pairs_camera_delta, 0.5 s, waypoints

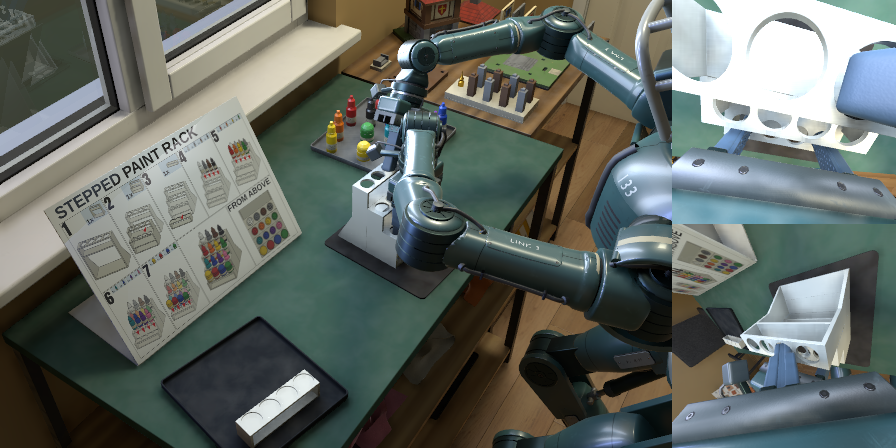R 102 -111 1414, -25 96 11, 60 6 79, 0. L 145 -7 1425, -1 75 67, 65 -50 57, 76. Base. Camera 1766, 0 -75 -66

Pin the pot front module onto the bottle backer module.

R: position x=+1 y=+4 z=+3 rotation rx=+0.6 ry=+0.3 rz=-0.7 grip=+1 | L: position x=+0 y=-1 z=-1 rotation rx=-0.4 ry=+0.3 rz=-0.3 grip=+15
